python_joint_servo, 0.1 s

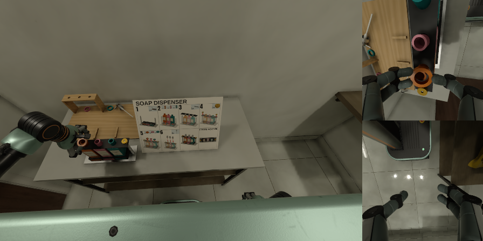R joints -58 31 134 17 -72 22, 129 -303 818, 0 0 -100, 100 0 0, 59, tips 0 -39 145, 12 38 146, -12 38 146. L joints -13 62 122 48 -85 26, 412 421 969, 23 11 -97, -97 6 -23, 32, tips 0 24 129, 12 -25 130, -12 -25 130. Torso joints 796. Base. Camera 122 -3 1545, 56 -3 -83, -5 -100 0
right.servo_j([-1.012, 0.548, 2.334, 0.290, -1.265, 0.388])
right.gripper.move(0.059)
right.move_thumb(0.000, -0.039, 0.145)
right.move_index(0.012, 0.038, 0.146)
right.move_middle(-0.012, 0.038, 0.146)
left.servo_j([-0.218, 1.083, 2.134, 0.833, -1.478, 0.452])
left.gripper.move(0.032)
left.move_thumb(0.000, 0.024, 0.129)
left.move_index(0.012, -0.025, 0.130)
left.move_middle(-0.012, -0.025, 0.130)
torso.move(0.796)
base.move(0.000, 0.000, 0.000)

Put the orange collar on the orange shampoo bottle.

right.gripper.move(0.060)
right.move_index(0.012, 0.039, 0.147)
right.move_middle(-0.012, 0.039, 0.147)
left.servo_j([-0.207, 1.070, 2.126, 0.827, -1.488, 0.439])
left.gripper.move(0.017)
left.move_thumb(0.000, 0.021, 0.127)
left.move_index(0.012, -0.022, 0.129)
left.move_middle(-0.012, -0.021, 0.129)
